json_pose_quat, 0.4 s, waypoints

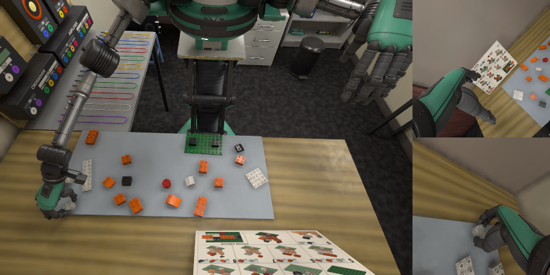R 631 -481 27, -1 -1 -100, 90 -43 0, 31, tips 15 25 124, 23 71 125, 6 71 124, -10 40 65, -22 39 59. L 458 261 486, 0 0 -100, -97 25 0, 96, tips 15 12 123, 21 -106 124, 4 -106 125, -13 -107 122, -28 -104 102. Base. Camera 773 -18 739, -53 1 -85, -3 100 3
{"right": {"position": [0.631, -0.481, 0.027], "rotation": [0.002, 0.845, 0.535, -0.007], "gripper": 0.031, "thumb": [0.015, 0.025, 0.124], "index": [0.023, 0.071, 0.125], "middle": [0.006, 0.071, 0.124], "ring": [-0.010, 0.040, 0.065], "little": [-0.022, 0.039, 0.059]}, "left": {"position": [0.458, 0.261, 0.486], "rotation": [0.001, 0.611, -0.792, 0.001], "gripper": 0.096, "thumb": [0.015, 0.012, 0.123], "index": [0.021, -0.106, 0.124], "middle": [0.004, -0.106, 0.125], "ring": [-0.013, -0.107, 0.122], "little": [-0.028, -0.104, 0.102]}, "base": [0.000, 0.000, 0.000]}

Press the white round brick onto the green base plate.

{"right": {"position": [0.630, -0.478, 0.033], "rotation": [0.002, 0.843, 0.537, -0.007], "gripper": 0.024, "thumb": [0.016, 0.030, 0.123], "index": [0.024, 0.065, 0.125], "middle": [0.006, 0.068, 0.125], "ring": [-0.010, 0.040, 0.066], "little": [-0.021, 0.039, 0.059]}, "left": {"rotation": [0.001, 0.610, -0.792, 0.000]}}
